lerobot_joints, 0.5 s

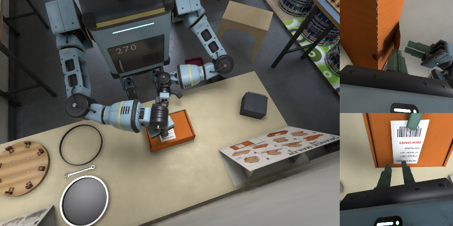R joints 82 10 -80 80 73 -95 57, 470 -11 979, 0 0 -100, -18 98 0, 26. L joints 59 30 -108 122 -40 -81 11, 384 26 945, 92 -33 -19, 20 0 98, 0. Torso joints 515. Base. Camera 761 -58 1873, -39 12 -91, 31 95 -1
{"right_j1.pos": 82.3, "right_j2.pos": 10.5, "right_j3.pos": -79.5, "right_j4.pos": 80.4, "right_j5.pos": 73.5, "right_j6.pos": -94.8, "right_j7.pos": 57.4, "right_grip.pos": 24, "left_j1.pos": 58.6, "left_j2.pos": 29.7, "left_j3.pos": -107.6, "left_j4.pos": 121.8, "left_j5.pos": -40.0, "left_j6.pos": -80.8, "left_j7.pos": 11.4, "left_grip.pos": 0, "t1.pos": 514.8, "forward.pos": 0.0, "left.pos": 0.0, "turn_left.pos": 0.0}

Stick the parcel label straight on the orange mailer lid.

{"right_j1.pos": 78.2, "right_j2.pos": 4.7, "right_j3.pos": -80.9, "right_j4.pos": 72.1, "right_j5.pos": 68.5, "right_j6.pos": -90.7, "right_j7.pos": 66.6, "right_grip.pos": 24, "left_j1.pos": 57.3, "left_j2.pos": 29.4, "left_j3.pos": -108.1, "left_j4.pos": 120.3, "left_j5.pos": -41.5, "left_j6.pos": -80.4, "left_j7.pos": 12.4, "left_grip.pos": 0, "t1.pos": 515.0, "forward.pos": -0.1, "left.pos": 0.0, "turn_left.pos": 0.0}
